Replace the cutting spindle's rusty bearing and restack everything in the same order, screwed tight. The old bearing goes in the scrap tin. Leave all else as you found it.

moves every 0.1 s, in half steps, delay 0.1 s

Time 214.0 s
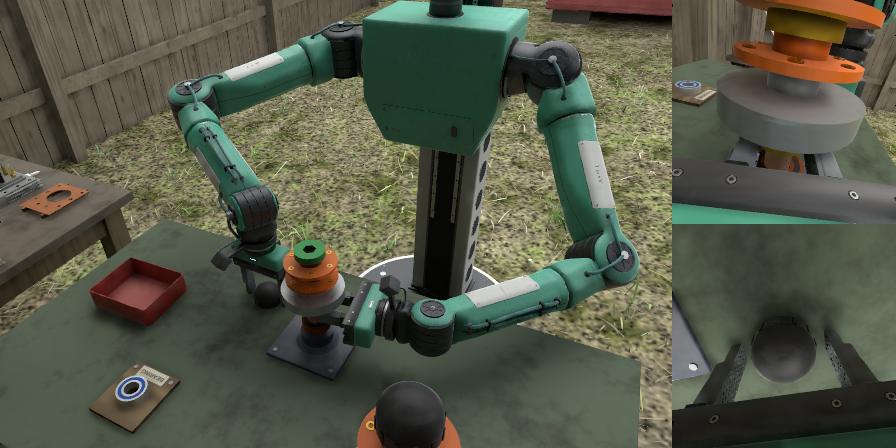C534 R461674443500600499413500550076e420602524 L485650415406500534534500594035e622651434

R504420499487494506500 L501426502
R515422502479494510500 L501426502
R528436505475492514500 L501426502e500464476
R539458506471492515500 L501428502e500462476
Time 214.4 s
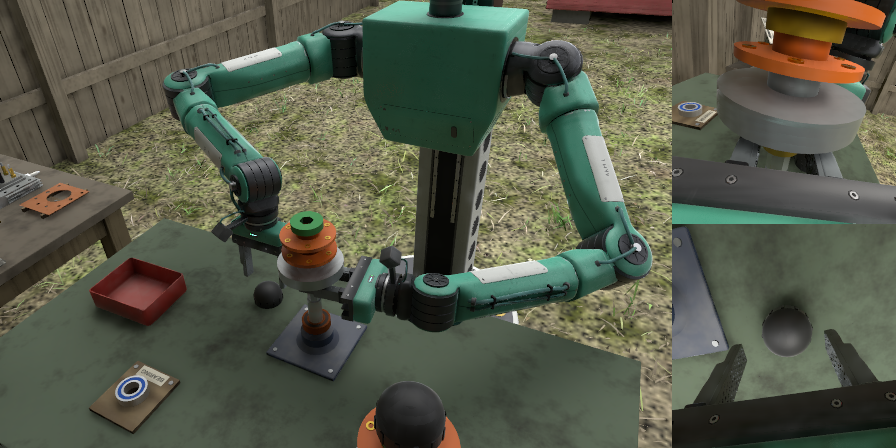C534 R461662442497600492412501547076e418596527 L485637415406500534534500594035e623644429

R548472506468492515500 L500428500e497464479
R552484508468492515500 L500434503e497468481
R552484508469492513500 L501442502e497472484
R545488509475492511500 L503454503e496480490
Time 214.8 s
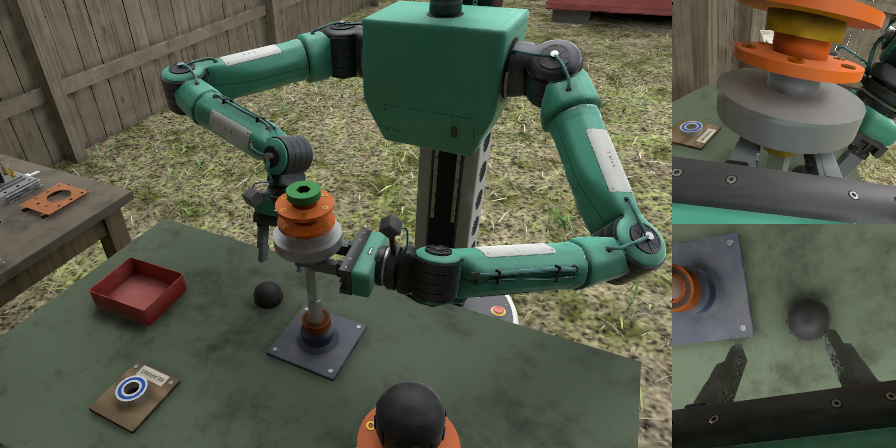C534 R471654443486593467409501541076e417593529 L485622415406500534534500594035e624636425

R535490507481494509500 L501468502500500503500e495488494
R520494504488496505500 L501484502
hold
hold
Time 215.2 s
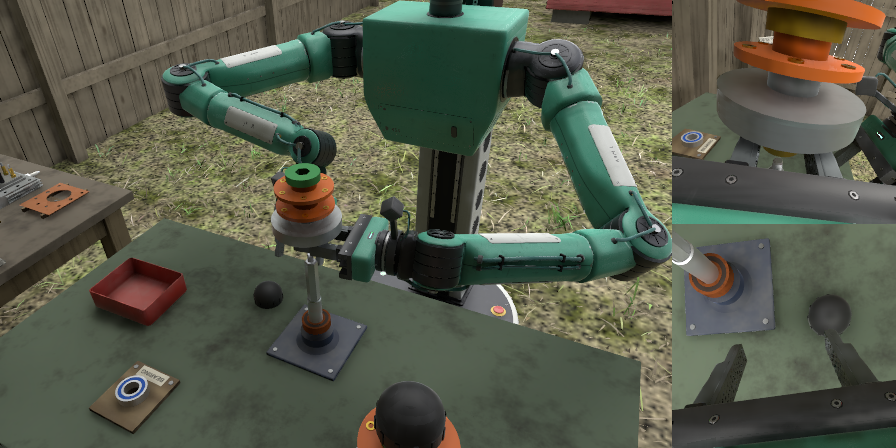C534 R478652444482587454407500537076e417594528 L485616415406500534534501594035e624633423

hold
R505498496497500503500 L508496501
R509498486493500504500 L519496497
R518498471487498506500 L536496490
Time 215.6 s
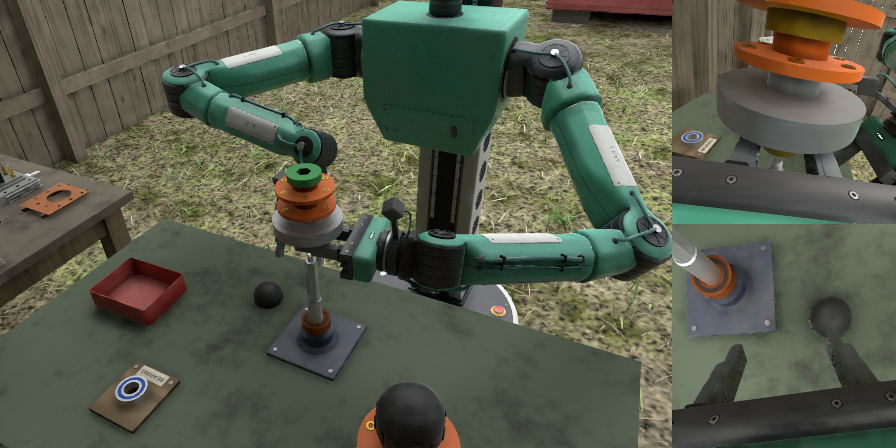C534 R479652443481586452407500537076e418594527 L486616415406500534534501594035e625633423

R524498461482498507500 L552496484
R529498454480498507500e522506462 L570496476
R527498452478498508503e524512463 L580496473
R525498452478496508500e524514466 L586496471
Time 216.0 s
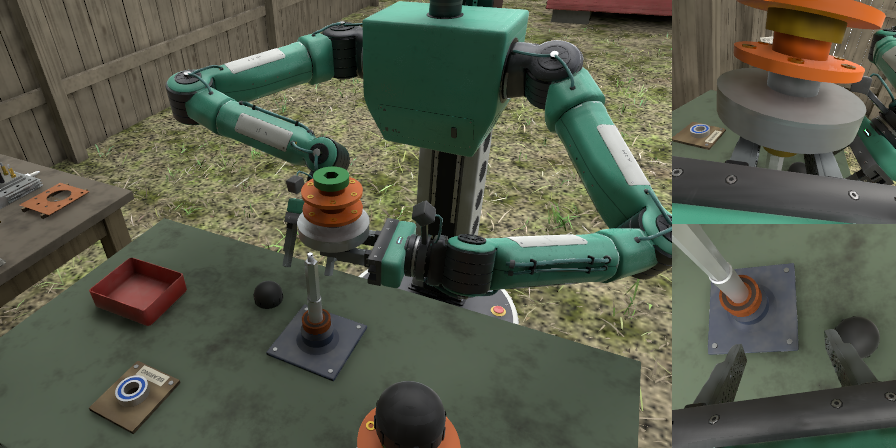C534 R483652435478578442407500536076e421595521 L498616410406500534534501594035e633633424

R523502453480498507500e523520469 L587494472
R517508456481498506500 L585498473
R513510460484498506500 L583496470
R508516464485500505500 L574498475e537512521
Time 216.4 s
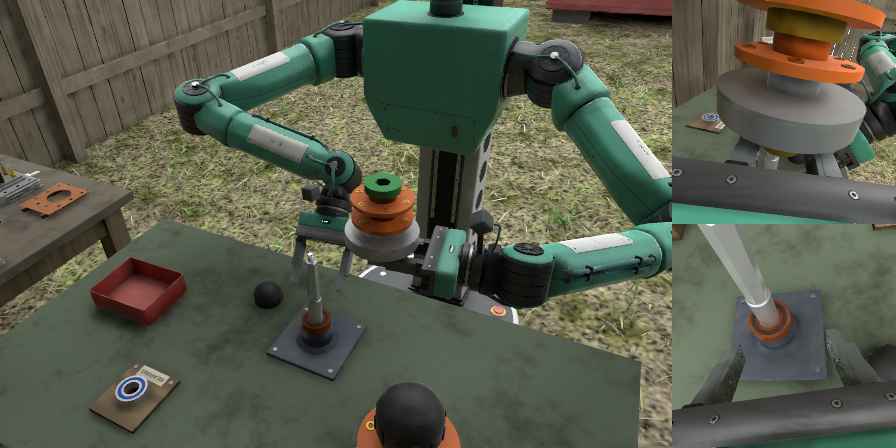C534 R488653425475568431406500534079e426599515 L516616404406500534534501594035e646632428

R505516466488500505500 L560496480
R502516475491500502500 L540498489
R501508483494500502500 L523496493
R499502493496500501500 L508496501
